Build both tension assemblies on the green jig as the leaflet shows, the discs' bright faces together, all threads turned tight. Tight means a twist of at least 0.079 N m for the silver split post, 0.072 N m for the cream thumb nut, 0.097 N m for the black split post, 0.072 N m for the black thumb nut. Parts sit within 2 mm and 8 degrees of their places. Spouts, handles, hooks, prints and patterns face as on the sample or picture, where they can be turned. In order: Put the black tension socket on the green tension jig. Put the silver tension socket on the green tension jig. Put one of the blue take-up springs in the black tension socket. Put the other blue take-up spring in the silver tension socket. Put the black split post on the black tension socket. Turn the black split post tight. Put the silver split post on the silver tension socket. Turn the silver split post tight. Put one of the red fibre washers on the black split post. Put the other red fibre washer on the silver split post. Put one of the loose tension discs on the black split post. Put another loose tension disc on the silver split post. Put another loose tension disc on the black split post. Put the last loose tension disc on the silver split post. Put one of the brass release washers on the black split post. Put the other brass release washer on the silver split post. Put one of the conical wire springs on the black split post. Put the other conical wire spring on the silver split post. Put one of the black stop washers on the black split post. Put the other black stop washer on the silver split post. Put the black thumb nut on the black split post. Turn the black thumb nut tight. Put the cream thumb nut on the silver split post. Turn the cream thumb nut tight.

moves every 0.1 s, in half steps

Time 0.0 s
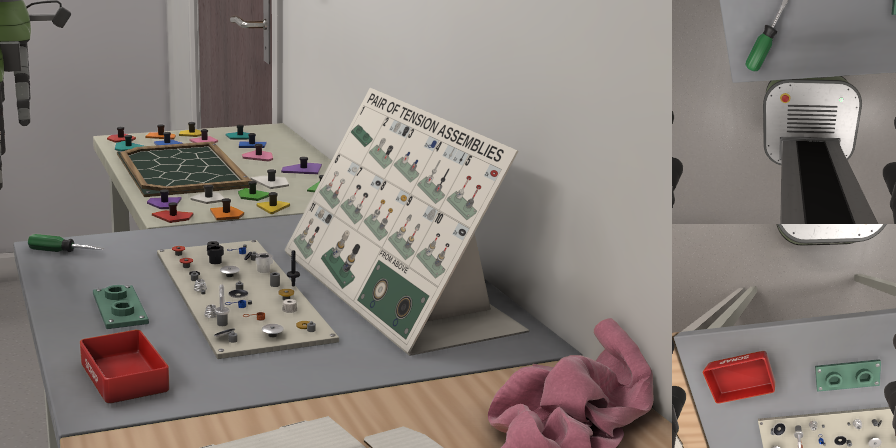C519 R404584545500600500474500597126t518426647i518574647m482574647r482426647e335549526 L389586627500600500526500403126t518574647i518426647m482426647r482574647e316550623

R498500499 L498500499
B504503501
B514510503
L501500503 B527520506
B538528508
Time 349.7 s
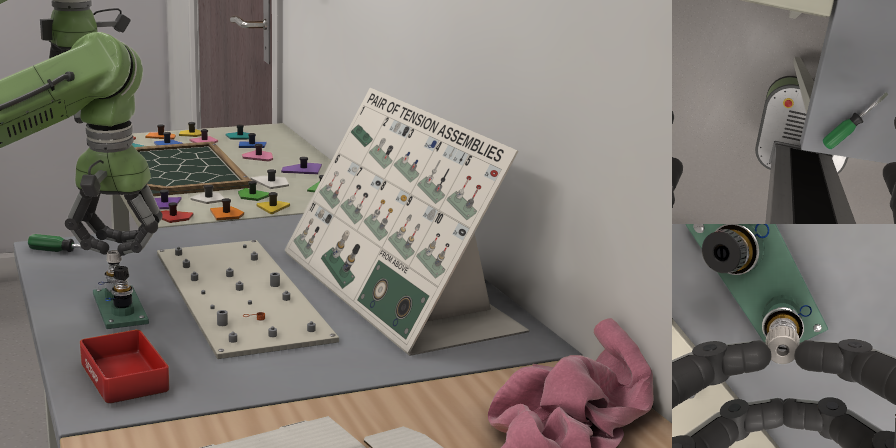C519 R432628595502600507403500523012t519486631i518514631m482505630r482494630e365582554 L402595669500600500549500413126t518574647i518426647m482426647r482574647e333558647

R514500492501610498500
R512500491500610500500
R510500487500610500500
R507500485500610500500
R505500484500610500500
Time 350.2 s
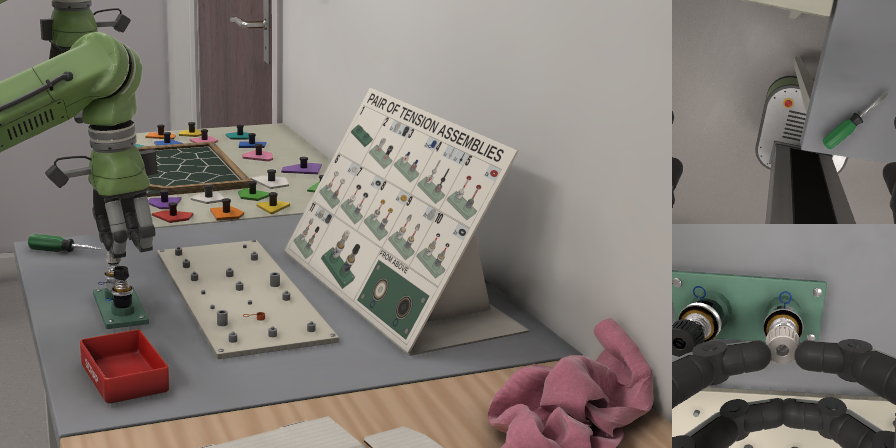C519 R435628592507600502466500594012t519486631i518514631m482505630r482494630e365584554 L402595669499600500549500413126t518574647i518426647m482426647r482574647e333558647

R502500485500610500500
R499500483501608498500
R495500485501602498500
R494500487500592500500
R494502491500568500500
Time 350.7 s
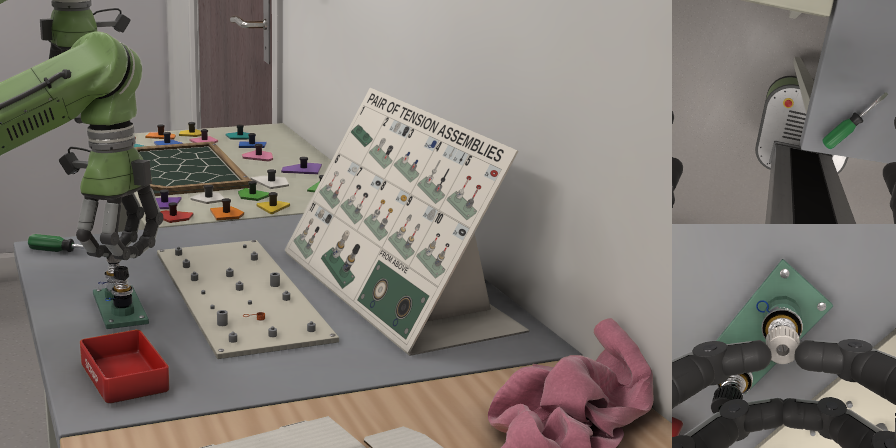C519 R435628588507600496552500585012t519486631i518514631m482505630r482494630e365585554 L402595668500600500549500413126t518574647i518426647m482426647r482574647e333558647

R495502492500542500500
R498500496500520500500
R498500499
hold
Rt499508496i501487494
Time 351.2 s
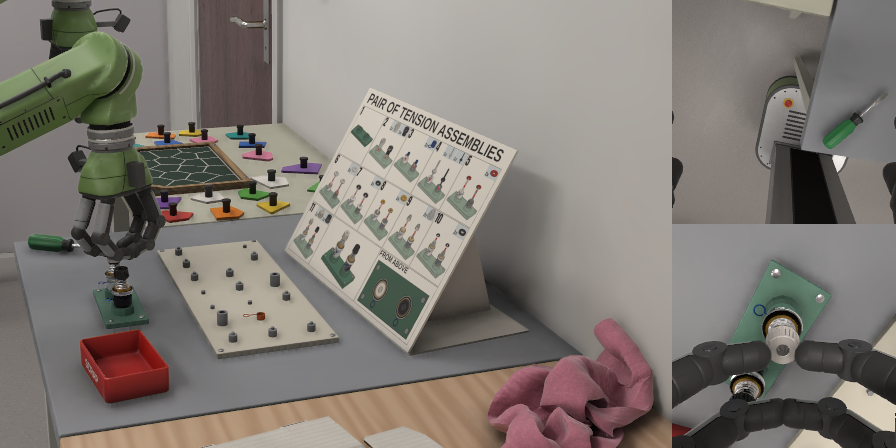C519 R434628587506600495563500578012t519486631i518514631m482505630r482494630e365585554 L402595669500600500549500413126t518574647i518426647m482426647r482574647e333558647

Rt499506497i501490495m500492495r500508495
R498502499500498500500t500502499i500497499m500497499r500503499
R498502499500494500500t500499500i500501500m500501500r500499500
R499502502500484500500i500502500m500501500r500499500
R501500503500470500500t500498500i500503500m500502499r500498499
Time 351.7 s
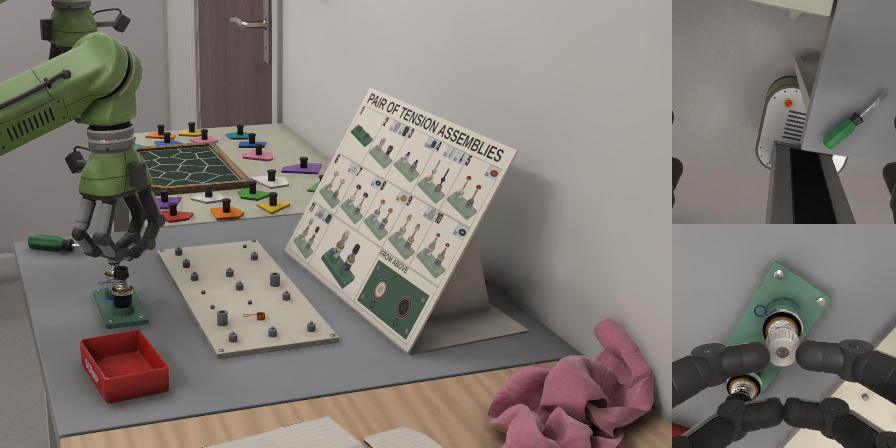C519 R434628588506600496559500581013t518485631i518514631m482506631r482492631e365585554 L402595669500600500549500413126t518574647i518426647m482426647r482574647e333558647

R503500507500444500500t500497500i500503500m500502499r500498499
R503498511501420498500t501494500i500506500m500507500r500493500
R501498514501404498500t500497499i500503499m500511500r500491500
R498498515500396500500t500499500i500501500
R497498517500390500500t500502500m500506500
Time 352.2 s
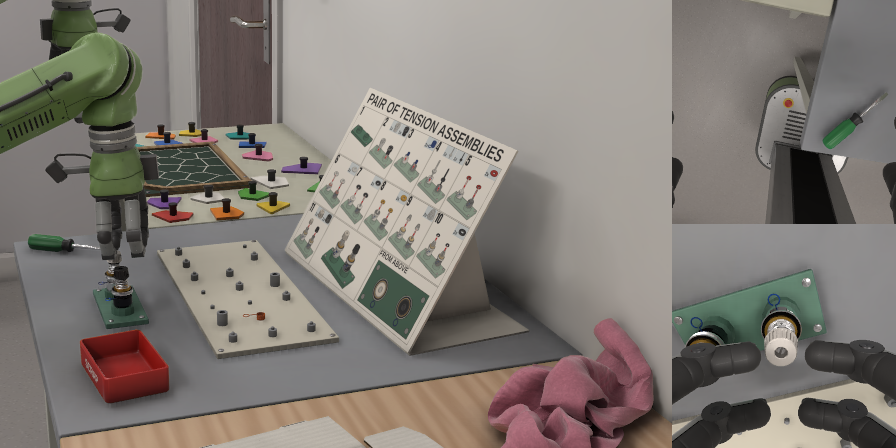C519 R435628591507600501491500600022t519481630i518519631m482516630r482484630e365584554 L402595669499600500549500413126t518574647i518426647m482426647r482574647e333558647

R493500515500390500500i500499500
R490498513501388498500t500501500
R487498511500388500500
R484498507500390500500
R482500506500390500500
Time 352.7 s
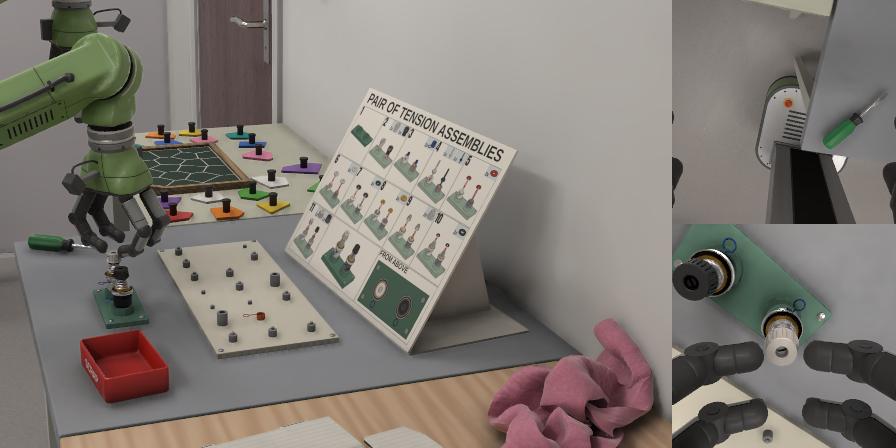C519 R432628594502600507407500537020t519482631i518518631m482518630r482482630e365582554 L402595669499600500549500413126t518574647i518426647m482426647r482574647e333558647

R482500503501390498500
R481500500500388500500
R483498497500388500500
R484498492500390500500
R486498489500390500500
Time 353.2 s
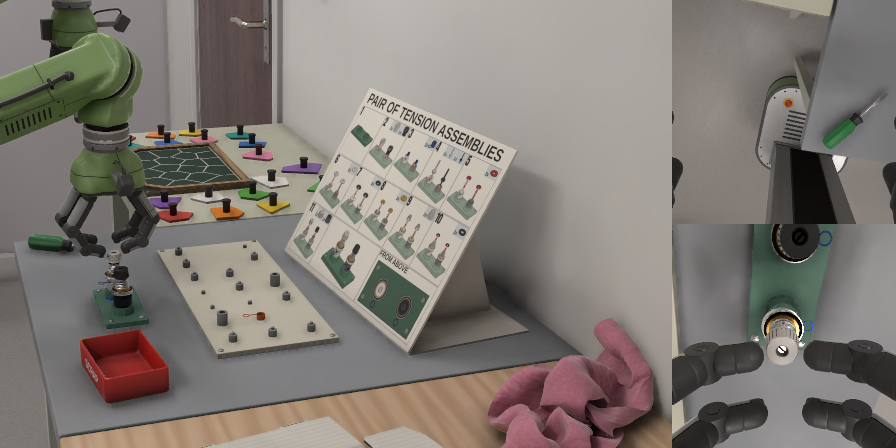C519 R428628594495600506419500442020t519482631i518518631m482518630r482482630e364580554 L402595669499600500549500413126t518574647i518426647m482426647r482574647e333558647

R487500487500388500500
R489500487500388500500
R492498483500390500500
R496498483501398498500
R498500485500408500500
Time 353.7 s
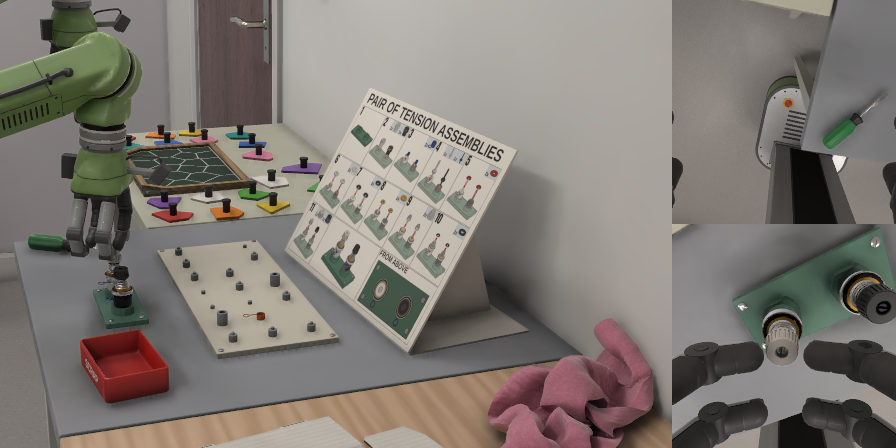C519 R426628590493600500493500400020t519482631i518518631m482518630r482482630e364576553 L402595669499600500549500413126t518574647i518426647m482426647r482574647e333558647

R499500490500430500500
R500498493500456500500
R498500496500478500500
hold
hold
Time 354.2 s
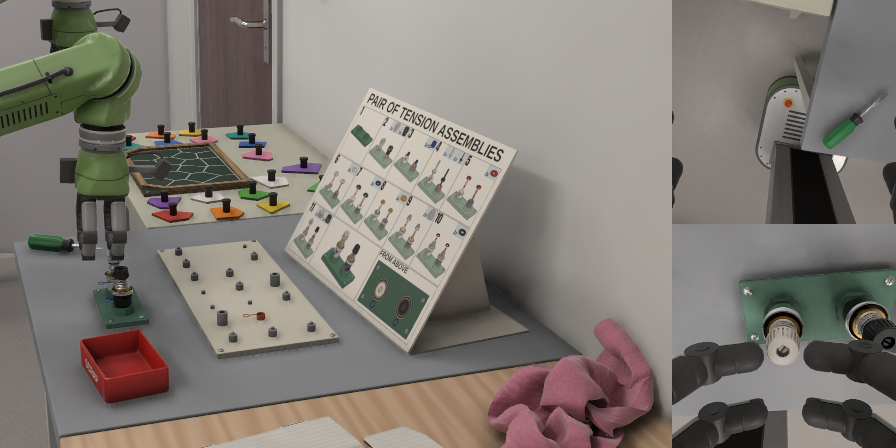C519 R426628589493600497530500405020t519482631i518518631m482518630r482482630e363574553 L402595669500600500549500413126t518574647i518426647m482426647r482574647e333558647

R500498500
Rt500503500i500497500m500498500r500503500
R500498500500502500500t500505500i500495500m500495500r500505500
Ri500495500
R498500499501502498500t500504500i500495500m500495500r500505500
R498500499501504498500t500498500i500499500m500495500r500505500
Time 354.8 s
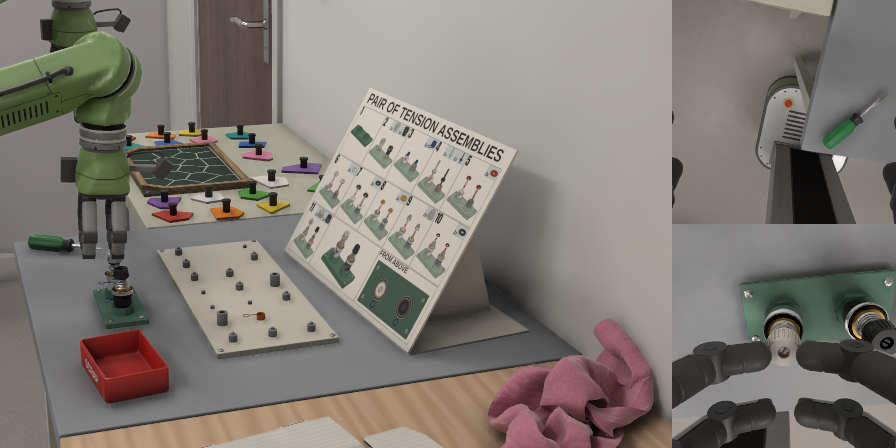C519 R426628589493600498529500404012t519486631i518515631m482513630r482487631e363574553 L402595669499600500549500413126t518574647i518426647m482426647r482574647e333558647

R498500499500504500500m500495500r500505500
R498500499499504502500m500495500r500505500
R497500501500506500500m500495500r500505500
R497500501500510500500m500495500r500504500
R498500503500518500500t500503499i500496498m500498499r500502498
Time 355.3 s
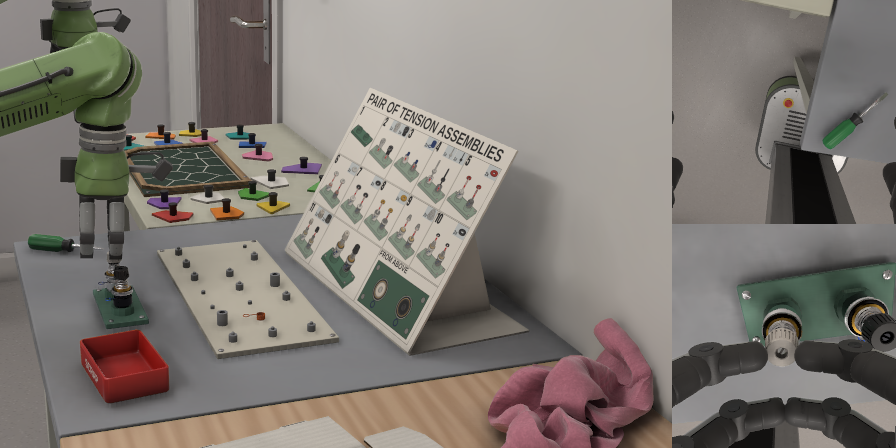C519 R426628589493600498522500402013t519484631i518514631m482507631r482493631e363574553 L402595669499600500549500413126t518574647i518426647m482426647r482574647e333558647

R498500503500530500500t500505498i500494497m500496497r500504497
R498500508500554500500
R498500511500578500500t500505498i500493497m500495497r500505497
R501500514500596500500t500506498i500492497m500495497r500506497
R503500514500606500500t500506497i500491495m500494496r500507496
